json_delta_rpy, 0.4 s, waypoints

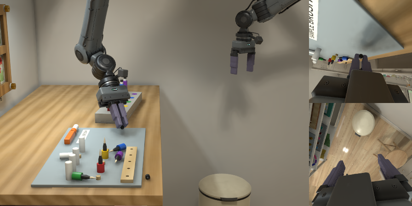R 81 -250 140, 0 0 -100, -17 -99 0, 94. L 137 408 49, -61 23 -75, -34 -94 -1, 11. Base. Camera -761 1309 437, 63 -74 -25, -76 -65 0

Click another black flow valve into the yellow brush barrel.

{"right": {"position": {"x": -0.3, "y": 0.4, "z": -0.1}}, "left": {"position": {"x": 60.2, "y": -46.4, "z": 50.1}, "rotation": {"roll": -10.5, "pitch": -25.6, "yaw": -4.6}, "grip": 0.00}}
